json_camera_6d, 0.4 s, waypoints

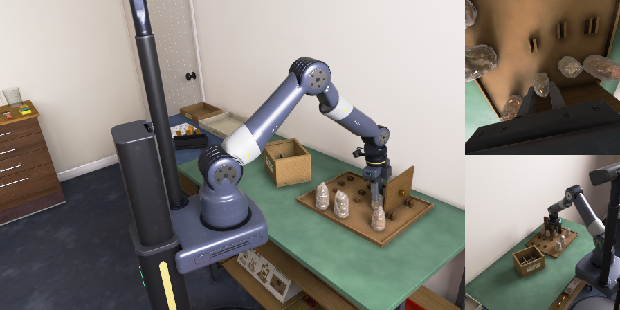R 510 140 1257, 18 92 35, 69 -37 62, 28. Base. Camera 782, -9 -90 -43
{"arm": {"position": [0.510, 0.140, 1.257], "rotation": [-0.699, -0.133, 0.703, 0.693, -0.371, 0.618], "gripper": 0.028}, "base": [0.000, 0.000, 0.000]}

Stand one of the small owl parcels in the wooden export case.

{"arm": {"position": [0.488, 0.043, 1.224], "rotation": [-0.588, -0.182, 0.788, 0.789, -0.342, 0.510], "gripper": 0.017}, "base": [0.000, 0.000, 0.000]}
